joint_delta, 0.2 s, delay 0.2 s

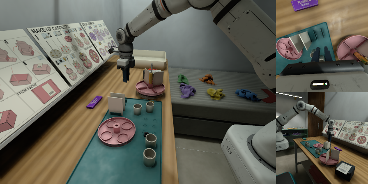R joints 38 46 75 0 59 -21, 571 -403 165, 0 -1 -100, -30 -95 1, 16. Torso joints 502. Camera 469 288 483, 5 -87 -50, -100 -7 2

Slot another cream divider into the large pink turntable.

R441502524502475441500
